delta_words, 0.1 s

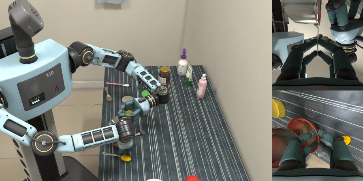R -49 1045 900, -6 90 44, 30 44 -85, 0, tips 18 -7 129, 19 5 130, -19 7 131, -19 -6 130. L -57 896 937, -85 12 -52, 53 16 -83, 0, tips 19 6 130, 19 -5 131, -19 -5 131, -19 6 131. Camera 1080, 1 63 78, 100 -1 0

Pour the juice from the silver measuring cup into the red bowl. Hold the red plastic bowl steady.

R right 0 tipaway 0t500524485i500464470m500462470r500537470 L right 6 down 2 near 11 tipaway 5 cw 1 tipleft 3t500477486i500537468m500537467r500463471
